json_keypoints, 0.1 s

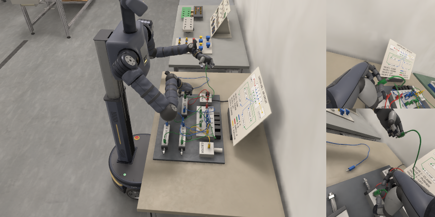R 354 81 72, 1 6 -100, 82 57 5, 19, tips 17 23 107, 17 71 107, 6 43 75, -10 40 66, -22 40 58. L 483 220 202, 9 -92 -37, -100 -9 0, 2, tips 18 -34 106, 19 -57 108, 6 -45 62, -10 -43 56, -22 -42 51. Base. Camera 508 -1379 1250, -16 73 -66, 98 17 -4
{"right": {"points": [351.8, 73.7, 192.0, 337.5, 70.2, 71.3, 369.5, 92.7, 73.2], "thumb": [16.8, 22.9, 106.5], "index": [17.0, 71.0, 107.4], "middle": [5.7, 43.2, 75.3], "ring": [-10.0, 40.2, 65.8], "little": [-21.6, 39.6, 58.4]}, "left": {"points": [473.0, 330.8, 246.6, 472.4, 218.9, 202.0, 494.5, 220.9, 202.1], "thumb": [17.6, -34.0, 106.2], "index": [19.0, -57.1, 108.1], "middle": [6.2, -45.3, 62.4], "ring": [-10.3, -43.2, 56.0], "little": [-21.9, -41.7, 51.4]}, "base": [0.0, 0.0, 0.000]}

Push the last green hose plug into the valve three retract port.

{"right": {"points": [352.0, 73.6, 196.9, 333.5, 67.4, 75.9, 373.7, 95.7, 78.3], "thumb": [15.8, 15.9, 106.5], "index": [16.0, 78.1, 107.4], "middle": [5.8, 44.2, 76.6], "little": [-21.6, 39.7, 58.4]}, "left": {"points": [473.1, 330.9, 246.5, 473.5, 219.1, 201.9, 493.4, 220.9, 202.0], "thumb": [18.2, -41.1, 103.0], "index": [20.4, -48.1, 102.9], "middle": [6.3, -45.3, 62.3], "ring": [-10.7, -42.8, 55.5], "little": [-21.1, -40.8, 52.2]}, "base": [0.0, 0.1, 0.000]}
